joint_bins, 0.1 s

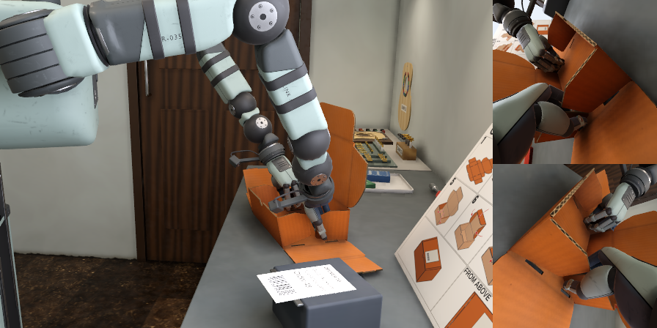R joints 107 8 12 88 -22 3 -86, 552 -82 16, 31 -6 -95, 23 97 1, 0, tips 11 34 104, 16 43 105, 3 44 104, -10 43 101. L joints 106 15 19 88 -15 -4 -93, 547 93 18, 28 5 -96, -20 98 -1, 0, tips 12 -33 104, 20 -42 104, 2 -43 105, -10 -44 101. Torso joints 724. Base. Camera 166 -906 390, 26 94 -25, 97 -26 1

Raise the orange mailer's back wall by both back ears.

128 128 128 128 128 128 128 0 128 128 128 128 128 128 128 128 128 128 128 128 128 128 128 128 128 128 128 1 126 136 130 130 125 129 127 126 128 128 127 129 128 128 128 128
